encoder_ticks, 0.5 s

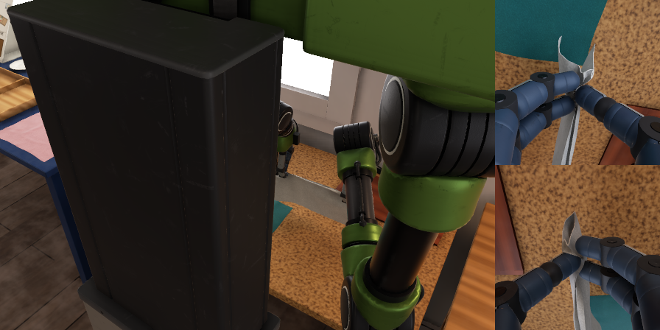R joints -32 0 114 -22 -75 -151, 476 -32 149, 7 1 -100, -100 -1 -7, 0, tips 0 -6 143, 12 7 145, -12 7 146. L joints -10 -8 122 -11 -71 -164, 474 173 150, 7 0 -100, 99 11 7, 0, tips 0 7 143, 12 -7 145, -12 -9 146. Torso joints 677. Base. Camera -348 -272 863, 66 45 -60, 56 -83 0
1687,2044,3348,1800,1190,335,0,0,-6,143,12,7,145,-12,7,146,1939,1954,3440,1920,1236,177,0,0,7,143,12,-7,145,-12,-9,146,677,0,0,2048

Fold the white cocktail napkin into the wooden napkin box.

1686,2044,3347,1799,1189,335,0,0,-2,142,12,4,144,-12,2,143,1941,1954,3440,1922,1237,175,1,0,2,141,12,-5,144,-12,-3,143,677,5,97,2051
